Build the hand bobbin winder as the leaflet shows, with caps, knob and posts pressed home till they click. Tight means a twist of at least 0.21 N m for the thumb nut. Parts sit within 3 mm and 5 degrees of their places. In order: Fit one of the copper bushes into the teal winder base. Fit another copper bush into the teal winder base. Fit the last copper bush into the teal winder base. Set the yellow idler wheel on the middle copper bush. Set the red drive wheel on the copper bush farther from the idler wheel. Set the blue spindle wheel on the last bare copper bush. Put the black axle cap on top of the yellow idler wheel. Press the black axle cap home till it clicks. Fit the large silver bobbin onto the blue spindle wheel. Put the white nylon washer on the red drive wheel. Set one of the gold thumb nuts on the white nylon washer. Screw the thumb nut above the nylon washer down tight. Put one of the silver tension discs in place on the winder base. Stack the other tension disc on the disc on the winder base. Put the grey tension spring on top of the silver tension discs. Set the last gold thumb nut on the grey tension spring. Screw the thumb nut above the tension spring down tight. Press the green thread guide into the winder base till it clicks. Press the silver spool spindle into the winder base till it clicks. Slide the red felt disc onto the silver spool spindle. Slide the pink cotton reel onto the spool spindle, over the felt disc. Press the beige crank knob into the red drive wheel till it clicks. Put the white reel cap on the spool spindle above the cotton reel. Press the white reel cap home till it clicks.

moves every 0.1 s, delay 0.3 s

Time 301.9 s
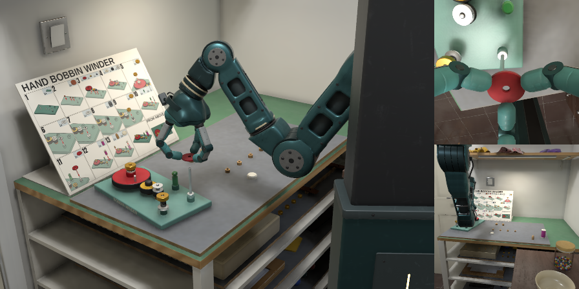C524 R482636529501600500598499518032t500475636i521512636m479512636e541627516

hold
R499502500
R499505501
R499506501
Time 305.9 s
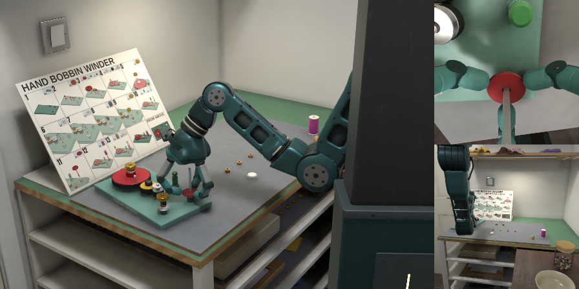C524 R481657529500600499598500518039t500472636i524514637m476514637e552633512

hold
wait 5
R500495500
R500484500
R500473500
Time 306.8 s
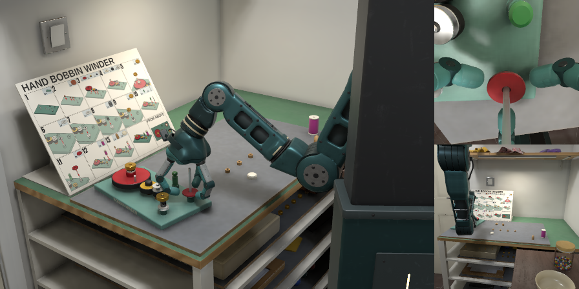C524 R481657529500600499598500518048t500468636i528516637m472516637e552633512

R501468500
R501467504
R500471513500501499500
R501480526500502498500
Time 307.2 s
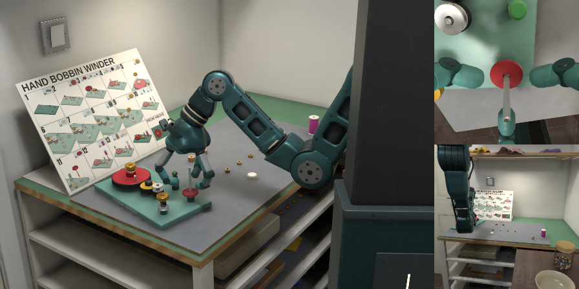C524 R481649529499600499598501518048t500468636i528516637m472516637e549632513

R504492540501503498500
R507501549501503498500
R510505552501503498500
R512505551501504498500
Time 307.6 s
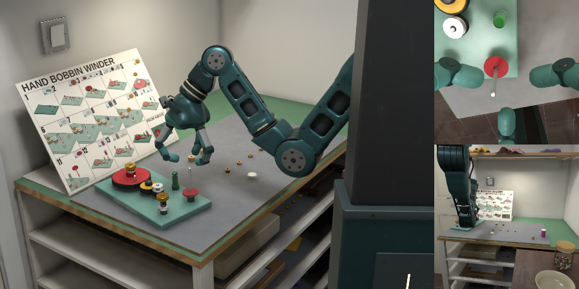C524 R482638539501600500599499515048t500468636i528516637m472516637e541626521

R515504550501504498500
R518503549501504498500
R521504549501504499500
R523504548501504499500
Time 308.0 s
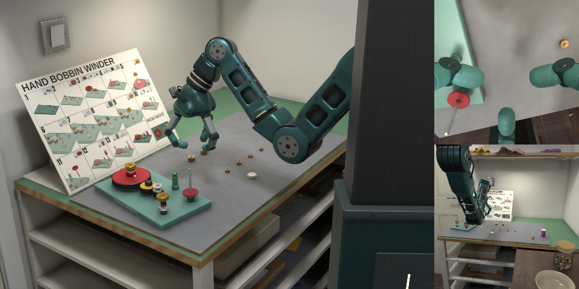C524 R487640562504600500599496510048t500468636i528516637m472516637e542623531

R525504546501504499500
R528503544500504499500
R530503542500504500500
R532503541500504500500
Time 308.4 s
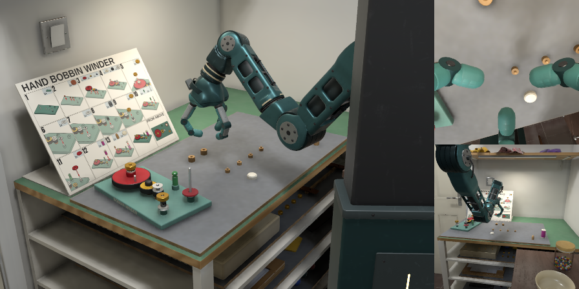C524 R497642583506600501600494504048t500468636i528516637m472516637e546620541

R535503540500504500500
R537503538500504500500
R538503536501504500500
R540503534501504501500
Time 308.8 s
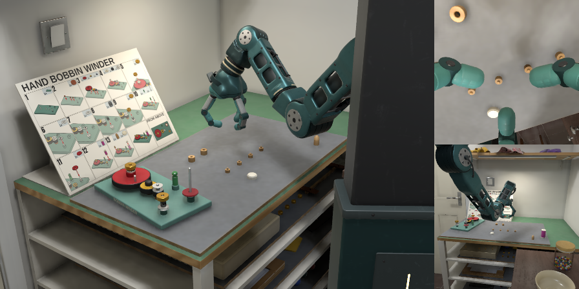C524 R511643601506600499600494498048t500468636i528516637m472516637e553617551

R542503532500504501500
R544503530500505501500
R545502528500505501500
R546502525500505501500
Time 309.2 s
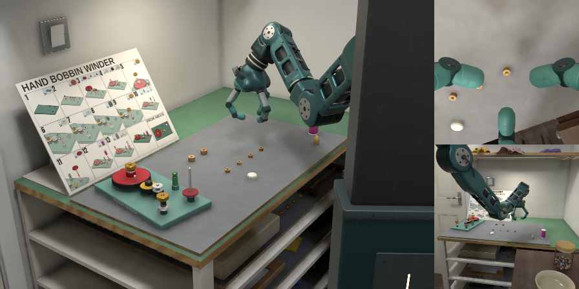C524 R528645616505600499600495492048t500468636i528516637m472516637e562614558

R547502523501504501500
R548502521501504501500
R549502519501505502500
R545504515501505502500
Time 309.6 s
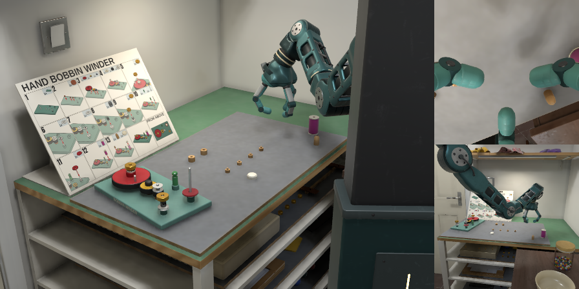C524 R548646627503600499599497485048t500468636i528516637m472516637e572611564

R535511510501503501500
R523513506501502500500
R510507503500501500500
hold
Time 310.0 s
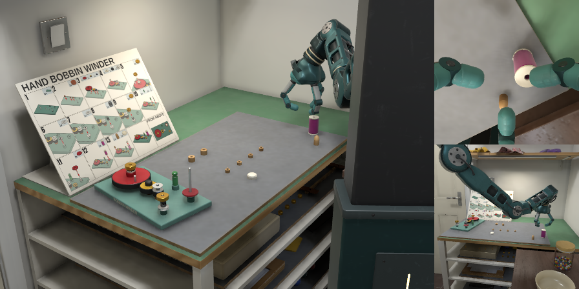C524 R567648634500600500598500478048t500468636i528516637m472516637e583608567

R499500500
hold
hold
R500507499t500501501i498499500m501499500
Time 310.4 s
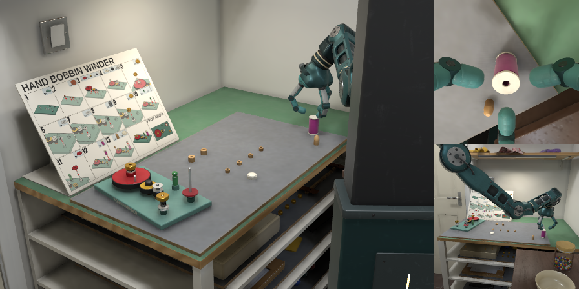C524 R570650635500600500597500477048t500468636i528516637m472516637e584608567

R501514498i499499500
R501517499t500503499i496498498m504498498
R500516500t500503500i497498500m503498500
R500513500t500501500i497498499m503499499
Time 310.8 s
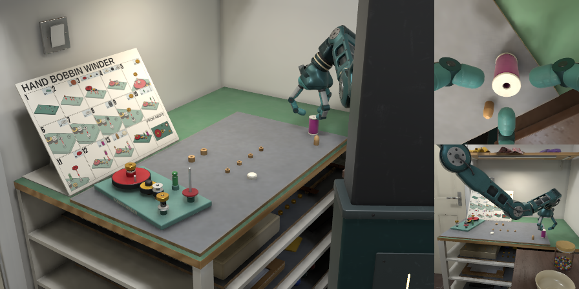C524 R570653634500600500597500477046t500468637i527516637m473516637e584609566

R500508499t500501501i499499501m501500501
R500503500t500501500
hold
hold
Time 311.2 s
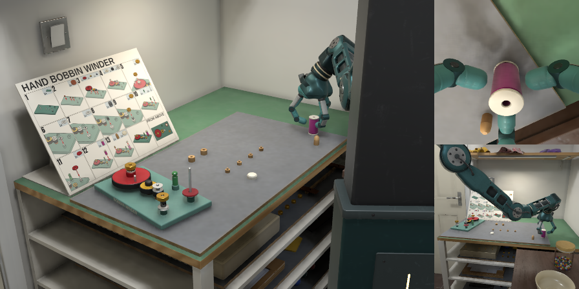C524 R570659634500600499597500477040t500471637i524514636m476514636e584610565

Rt500503500i497498500m502499500
Rt500508500i493496500m507496500
Rt500510500i495497500
Rt500504500i495497500m505497500
Rt500502500i496498500m504497500
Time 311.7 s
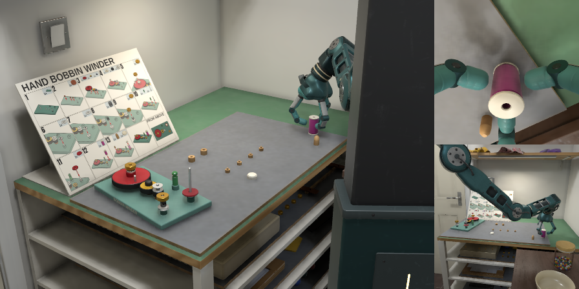C524 R570659634500600500597500477035t500474637i522513637m477513637e584610565

Rt500498499i496498498m503498498
Rt500502497i494497495m506496495
Rt500504496i492495493m509495493
Rt500502498i495497497m505497497
hold
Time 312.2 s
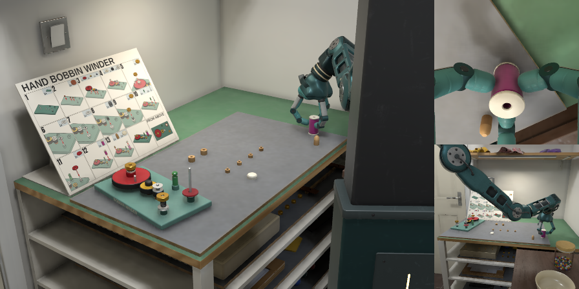C524 R570659634500600500597500477026t500478636i518510637m482511637e584610565

hold
R496487499
R490474498i496497497
R475474494500498499500i496497497
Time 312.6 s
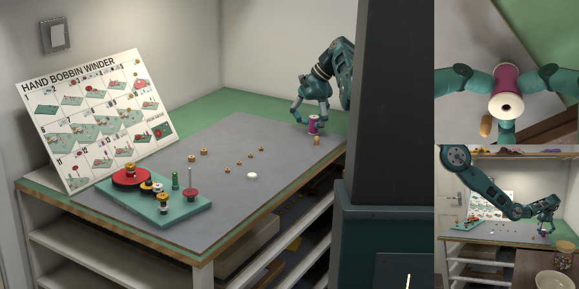C524 R570659634500600500597500477025t500479635i518510636m482510636e584610565

R461481489500496497500i496497497m504497497
R453487485500496497500i496497497m504497497
R451490483499496498500m504496497
R453492481499496498500m504496497
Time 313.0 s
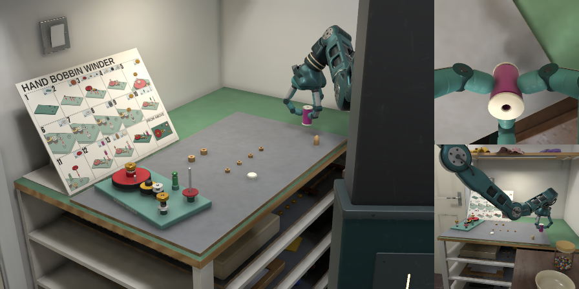C524 R560649632502600500598498480025t500479635i517510636m482510636e578610565

R455492479500496498500i496497498m504496498
R455491476501496498500i496497498m504496498
R456491474501496498500i497497498m504496497
R457492472500497499500i498497499m504496497
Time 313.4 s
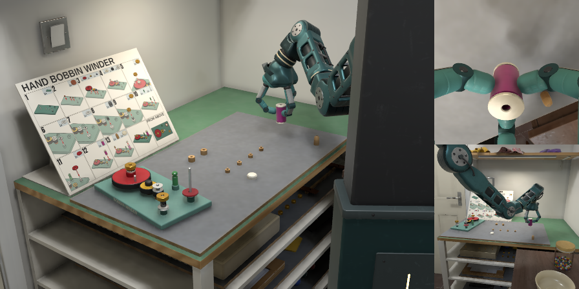C524 R540645623506600500599494486024t500478635i517510635m483510636e567612562

R459492470500497500500i498497499m503496497
R461491468500497500500i498497499m503496498
R462491466500497500500t500503499i498497498m503496498
R464492464501497500500i498496498m503496498
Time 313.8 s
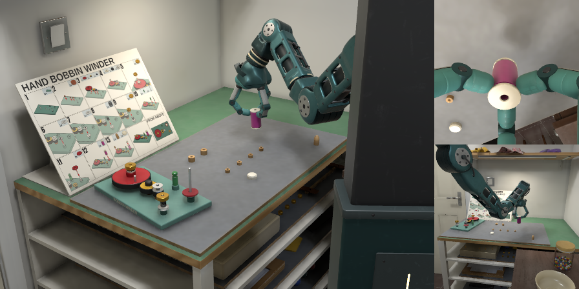C524 R521641611508600501599492491024t500478635i517510635m483510635e557614556

R466492462501497500500i498496498m503496498
R468491461500497500500i498496498m503496498
R470491460500497501500i498496498m502496498
R471492458t500504498i498496498m502496498
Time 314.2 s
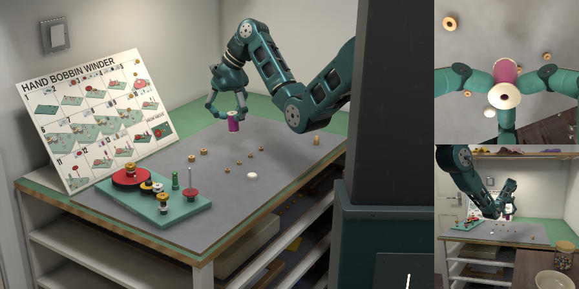C524 R505638596508600503600492496024t500477636i517510635m483510635e549617548

R474492456500498501500i498496499m502495498
R476491455500497502500i499496499m502495498
R479492454500497502500i499496499m502495498
R481492453499498503500i498496498m502495498
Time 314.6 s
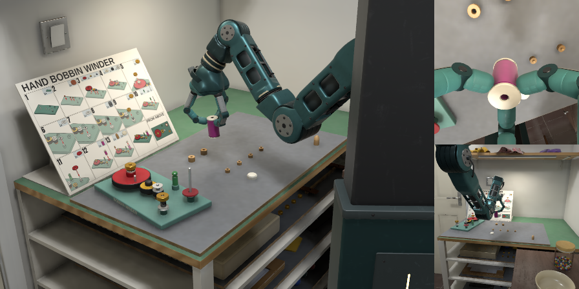C524 R492634577507600504600493499024t500478636i517510635m483510635e542619540

R483492453499498503500i499496498m502495498
R486492452499498503500i499496498m502495498
R489492451498498503500i499496499m502495498
R491492450498498503500i499496499m502495498
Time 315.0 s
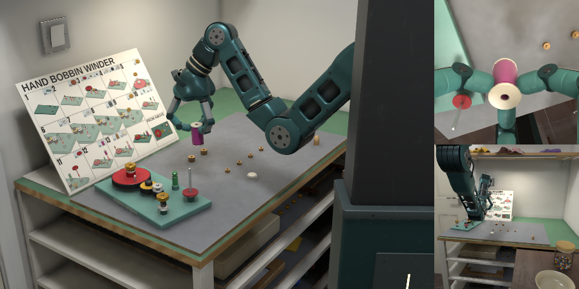C524 R484630557503600504600497503024t500478636i517510636m483510635e537621530

R494494452498498502500i499496499m502495498
R500503463498498500500i499496499m502495498
R505511476498498499500i499496499m502495498
R505509489t500504497i499495498m502495498
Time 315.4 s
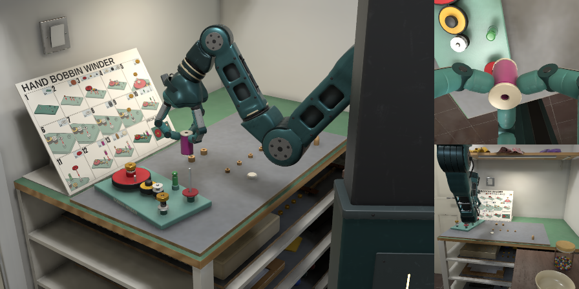C524 R480627535498600502600501506024t500478636i517510636m483510635e535623520

R502503497499500499500i498495498m502495498
Ri498495498m502495498
Rt500504498i498495498m503494498
Ri498495498m503494497
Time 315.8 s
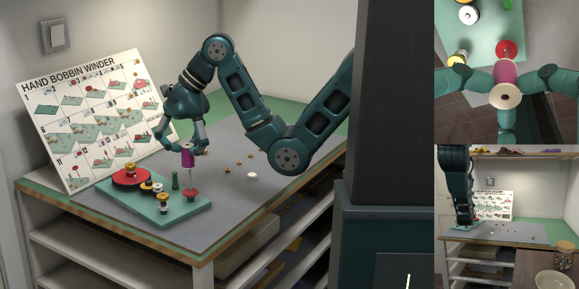C524 R481630529500600500600500508024t500478635i517510635m483510635e537625516

R501499500500500499500i498495498m503494497
R501499501500500497500i499495498m503494497
R501501501i499495498m503495497
R500504500i498495498m503495498
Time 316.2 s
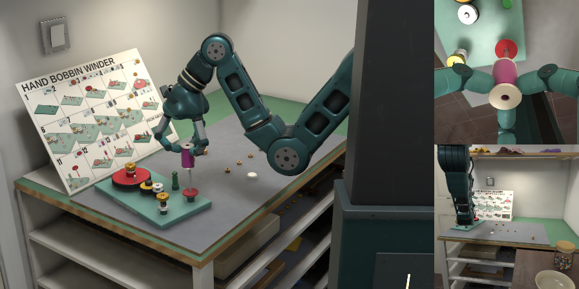C524 R481630529500600500600500508024t500478635i517510635m483510636e537625517

R500505500501500500500i499495498m503495497
R500504500i499495499m503495498
R500504500i499495498m503495497
R500505500i499495499m503495498
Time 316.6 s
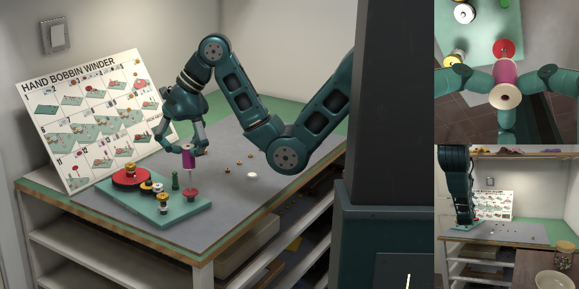C524 R482632529503600501600497508024t500478635i517510635m483510635e537625516

Ri498495498m503495498
Rt500505498i498495498m503494498
Ri498495498m503494497
Ri498495498m503494497
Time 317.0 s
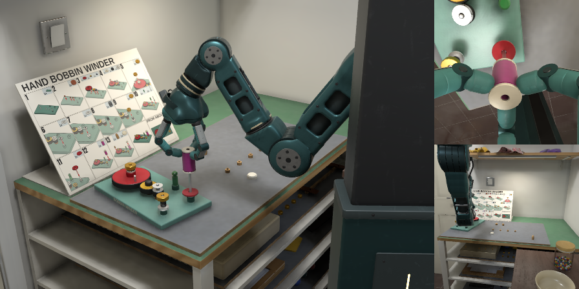C524 R482633529503600501600497508024t500478635i517510636m483510635e538626516

R500501500i498495498m503494497
R500508500i498495498m503494497
R500515500i498495498m503494497
R500518500i498495498m503494497
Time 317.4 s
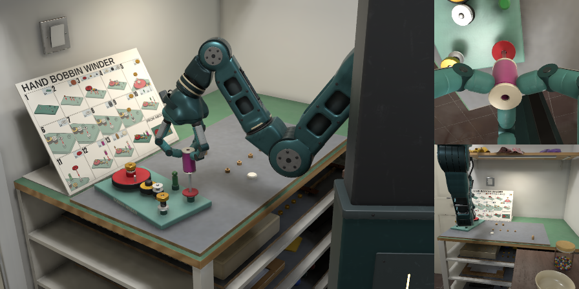C524 R482633529503600501600497508024t500478635i517510635m483510635e538626516

R501519500t500505497i498495498m503494497
R501519500i498495498m503494497
R500517500i498495498m503494497
R500512500i498495498m503494497
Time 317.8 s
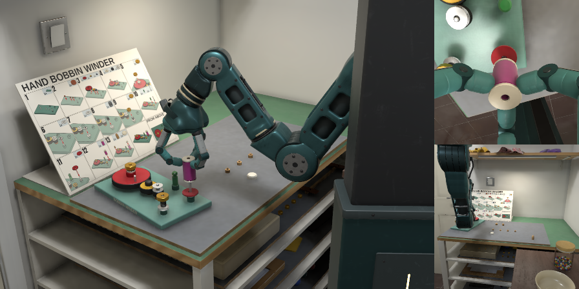C524 R482640529503600501600497508024t500478635i517510635m483510635e541628515

R500507500i498495498m503494497
Ri498495498m503494497
Ri498495498m503494497
Ri498495498m503494497
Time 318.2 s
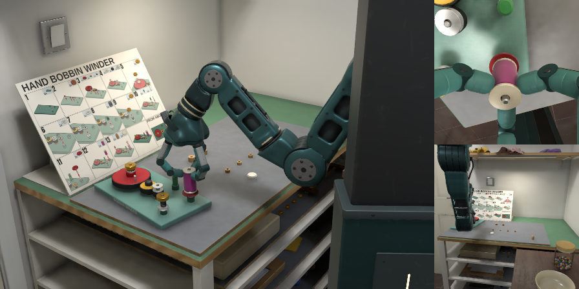C524 R482646529503600501600497508024t500478635i517510635m483510635e546630513

Ri498494498m503494497
Rt500503498i499496498m502495498
Rt500501499i499499499m501498499
Rt500499500i501500500m499500500
Rt500499500i501501500m499501500
Rt500498500i502501500m498501500
Rt500498500i502501500m498501500
Rt500494500i506503500m494503500
Rt500490503i511506503m490506503
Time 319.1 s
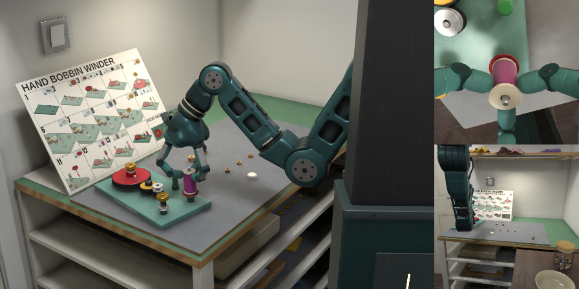C524 R482646529503600501600497508027t500477635i518511636m481511636e546630513

Rt500488509i514508511m486508511
Rt500485516i515509516m485508516
Ri511506513
Rm495503507
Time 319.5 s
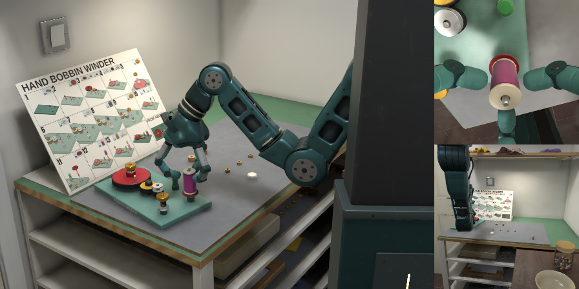C524 R482646529503600501600497508048t500467639i528516639m472516639e546630513

hold
hold
Rt500499500
hold
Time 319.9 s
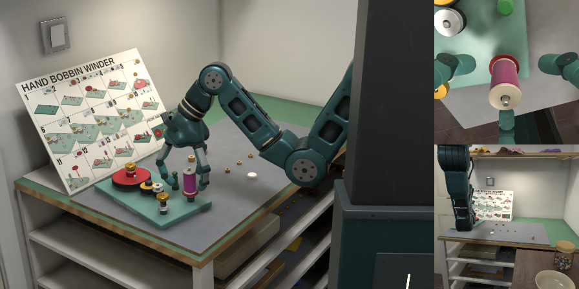C524 R482646529503600501600497508072t500457652i539522652m461522652e546630513

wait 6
R500498500
R500488500
R500478500
R498472501
R494471503500499500500
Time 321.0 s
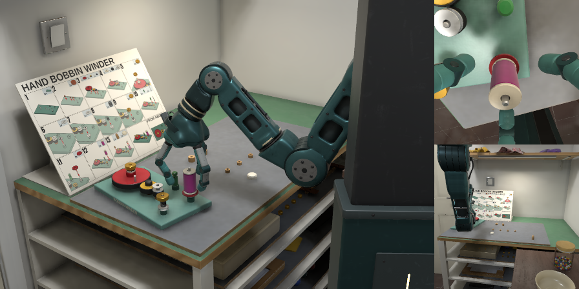C524 R482646529503600501600497508072t500456652i538522652m462522652e545630513

R480482510500496500500
R466497518500493499500
R459505523500492499500
R458508524500493500500
